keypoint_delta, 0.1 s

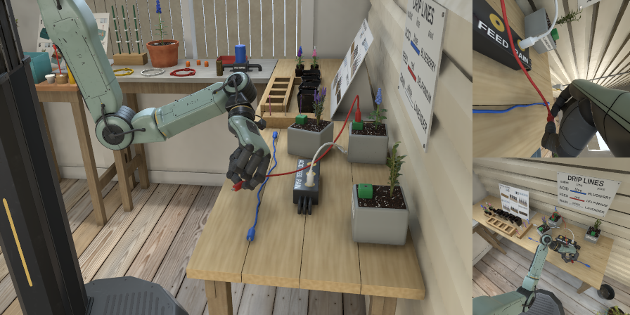R -19 515 918, -41 81 -42, 55 -15 -82, 3, tips 22 40 129, 25 70 131, 8 54 76, -14 52 67. Base. Camera 1385, -2 43 90, 100 5 0

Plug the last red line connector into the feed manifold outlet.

R483458501546520501539518508t501506498i501494498m500500501r500500500 B500500500
